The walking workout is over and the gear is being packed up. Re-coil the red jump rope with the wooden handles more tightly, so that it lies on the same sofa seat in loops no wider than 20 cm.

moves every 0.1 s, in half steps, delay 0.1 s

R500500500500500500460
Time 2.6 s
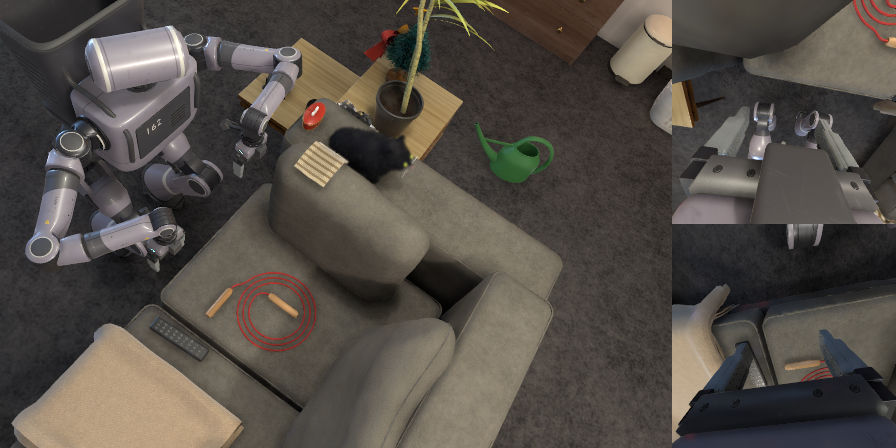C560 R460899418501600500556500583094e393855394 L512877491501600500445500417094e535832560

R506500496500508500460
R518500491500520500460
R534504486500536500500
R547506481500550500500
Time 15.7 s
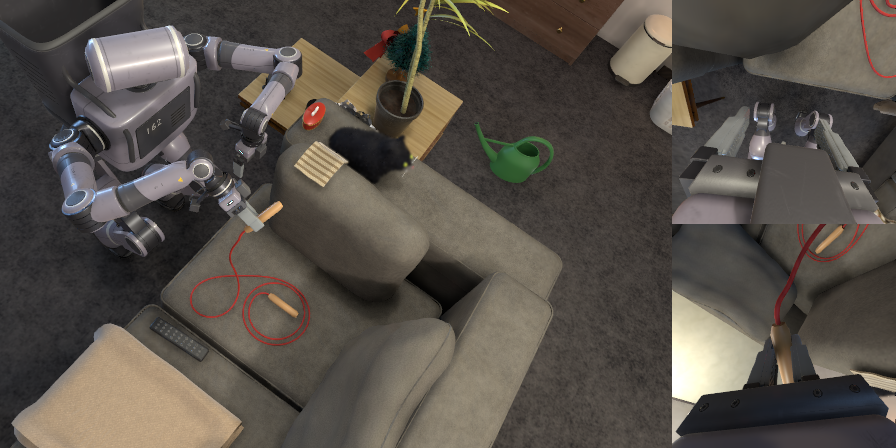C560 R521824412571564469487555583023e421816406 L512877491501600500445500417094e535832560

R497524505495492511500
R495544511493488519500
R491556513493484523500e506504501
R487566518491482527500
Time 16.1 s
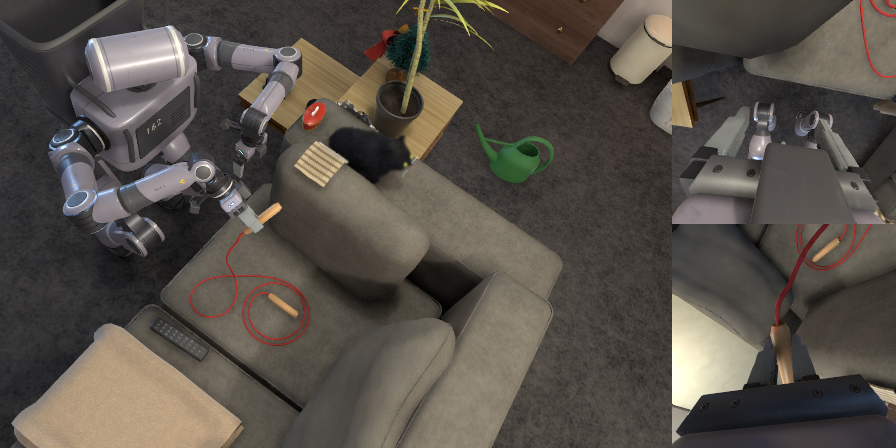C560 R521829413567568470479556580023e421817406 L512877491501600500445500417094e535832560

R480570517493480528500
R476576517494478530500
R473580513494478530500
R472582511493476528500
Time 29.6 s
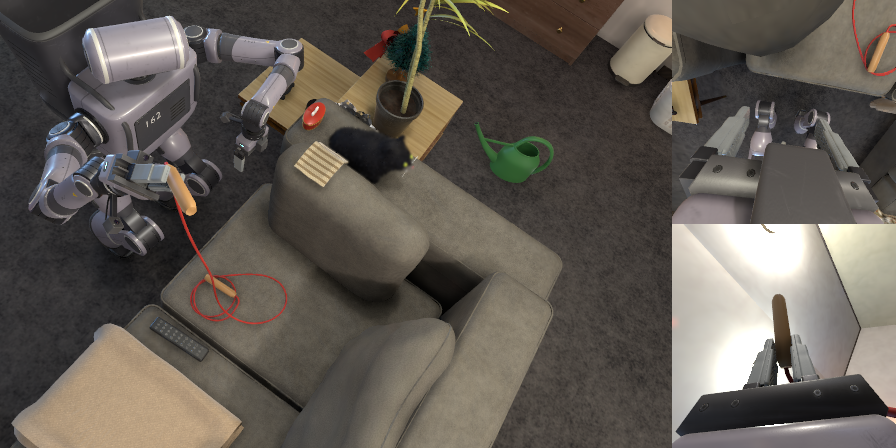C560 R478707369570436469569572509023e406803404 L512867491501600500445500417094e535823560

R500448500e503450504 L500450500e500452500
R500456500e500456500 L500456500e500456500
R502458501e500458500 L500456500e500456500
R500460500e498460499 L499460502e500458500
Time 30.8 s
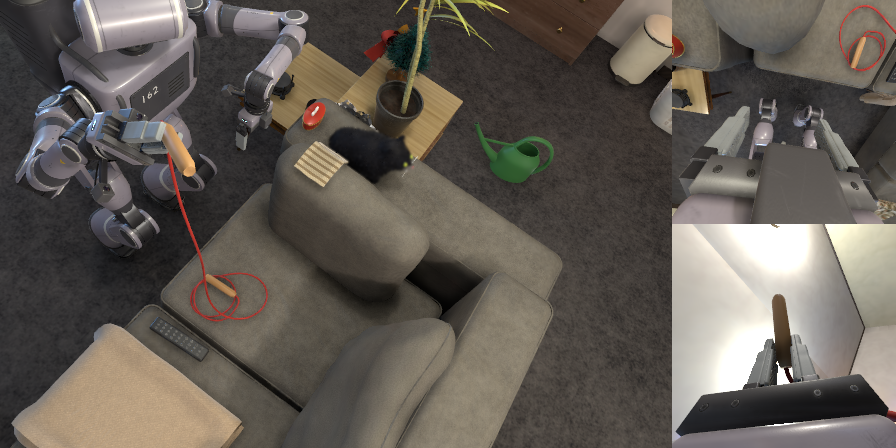C560 R478678369570436469569572509023e407775404 L512839491501600500445500417094e535795559

R500458500e498458499 L500458500e500458500
R500456500e500456500 L500456500e500458500
R500458500e498458499 L500458500e500458500
R500458500e500458500 L500458500e500456500
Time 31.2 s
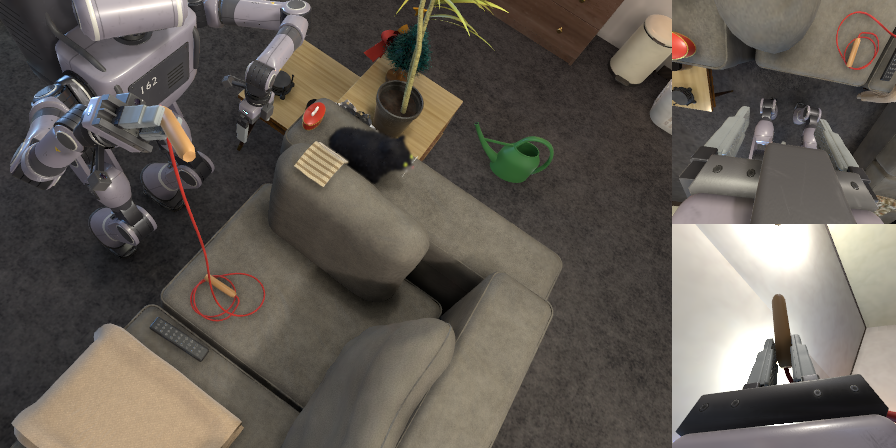C560 R478669369570436469569572509023e407766404 L512830491501600500445500417094e535786559

R500458500e500458500 L500458500e500458500
R500456500e500458500 L500458500e500458500
R500456500e500456500 L500456500e500456500
R500458500e498458499 L500458500e500456500
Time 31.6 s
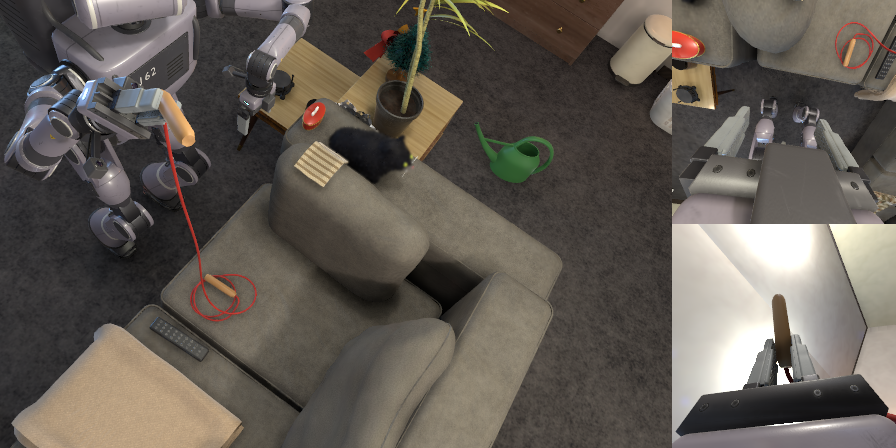C560 R478660369570436469569572509023e407756404 L512821491501600500445500417094e535777559

R500456500e500456500 L500456500e500456500
R500456500e500456500 L500456500e500456500
R500454500e502456501 L500456500e500456500
R500456500e500458500 L500458500e500458500
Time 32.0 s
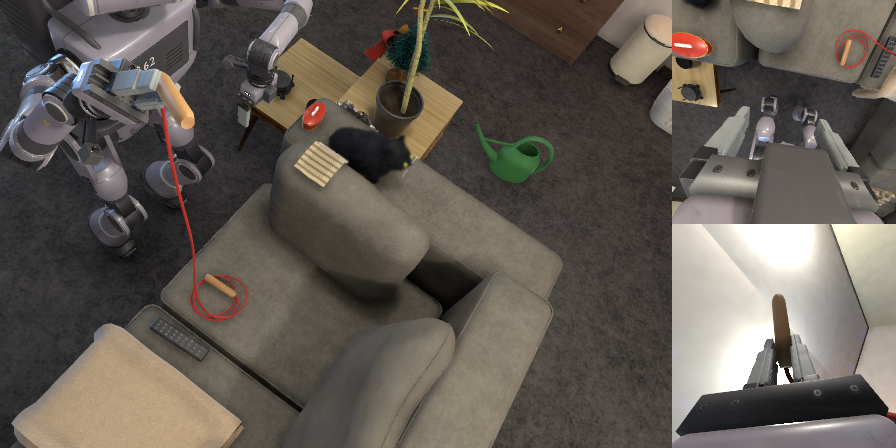C560 R478651369570436469569572509023e406747404 L512811491501600500445500417094e535767559

R500462500e497460496 L500462500e500458500
R500468500e495468493 L499468502e502462501
R500476500e495476493 L500476500e502470501
R500484500e497484496 L500486500e497482501
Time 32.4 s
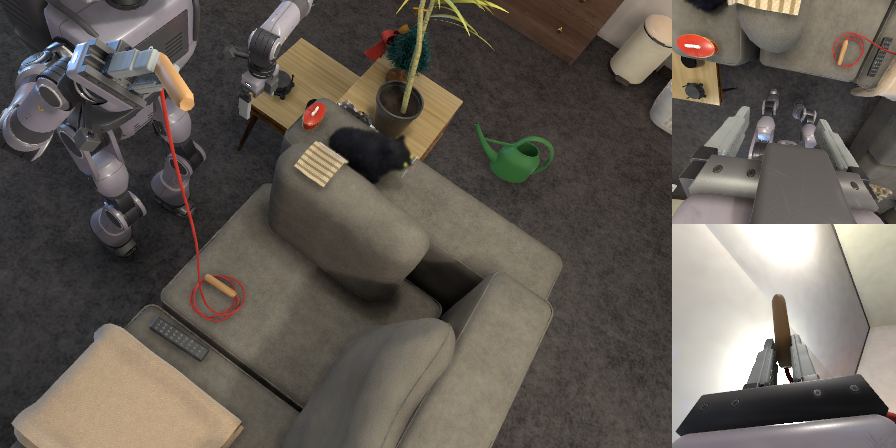C560 R478643369570436469569572509023e406739404 L512803491501600500445500417094e535759559

L500494500
hold
hold
hold
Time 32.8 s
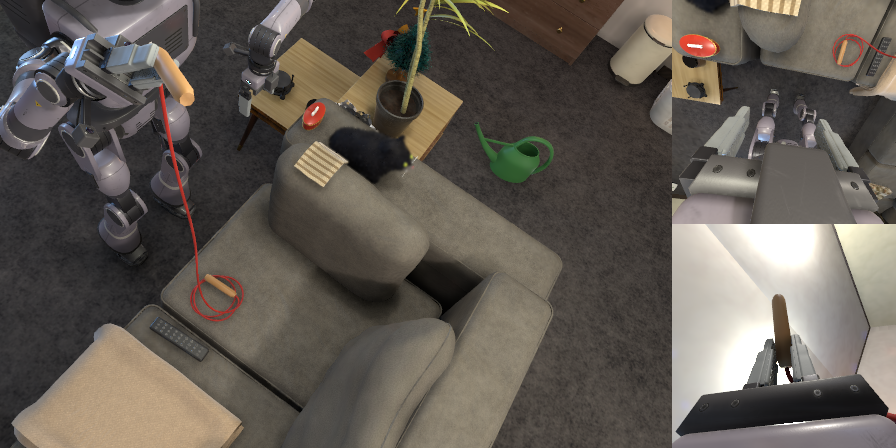C560 R478641369570436469569572509023e406737403 L512802491501600500445500417094e535757560

hold
R503498499
R516490499504496500500
R531484496511492501500
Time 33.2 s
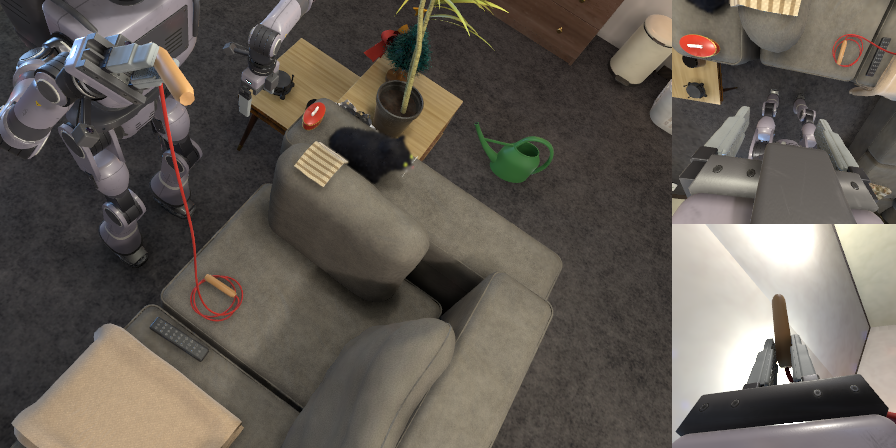C560 R478641369570436469569572509023e406737403 L512802491501600500445500417094e535756560

R549482496517490502500
R558486496522488505500
R558496500527486505500
R555508506530484506500
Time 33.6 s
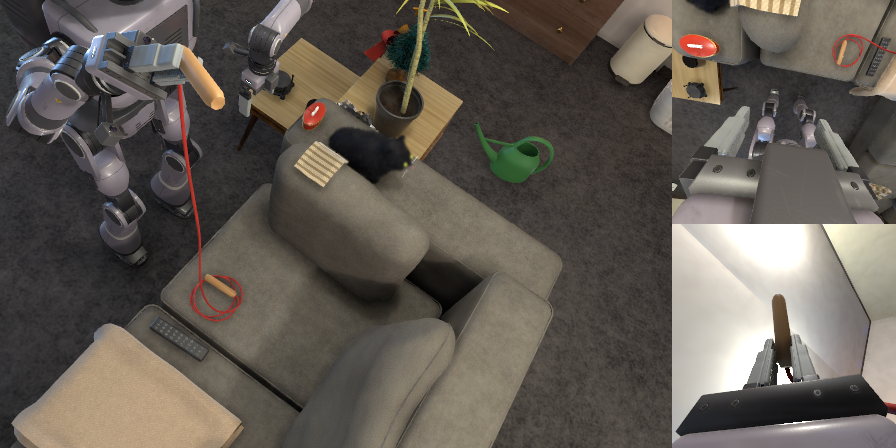C560 R487638368574441467567571522023e415730410 L512802491501600500445500417094e535756560

R546524512530484506500
R537536519530484506500
R529550522529486508500
R523560530529488508500e470524467
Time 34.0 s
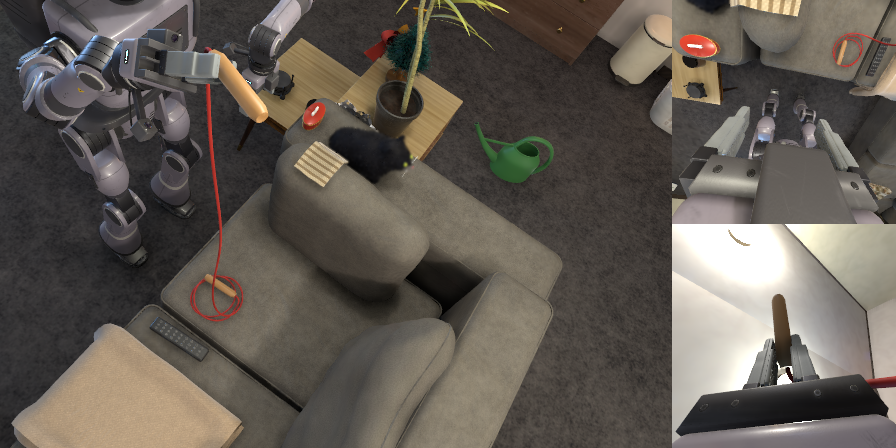C560 R498642370580451465560566545023e420727414 L512802491501600500445500417094e535756560

R515570537530488506500e459530461
R509580540532488507500
R503586542531490509500
R501590547531490509500
